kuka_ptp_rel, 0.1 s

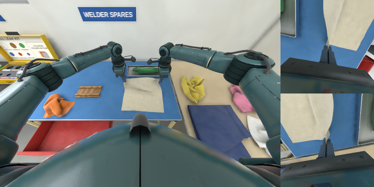R joints 83 22 -96 66 87 -81 -45, 568 -139 896, 0 -2 -100, 100 -1 0, 2. L joints 77 22 -82 67 82 -83 -46, 565 105 905, 0 -11 -99, -100 0 0, 2. Torso joints 417. Base. Head 0 52. Camera 105 0 1338, 62 0 -78, 0 -100 0

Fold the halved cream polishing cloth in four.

R: PTP_REL {A1 0.01, A2 -0.08, A3 0.00, A4 -0.12, A5 0.02, A6 -0.02, A7 -0.05}
R: GRIP(2.9)
L: GRIP(2.1)
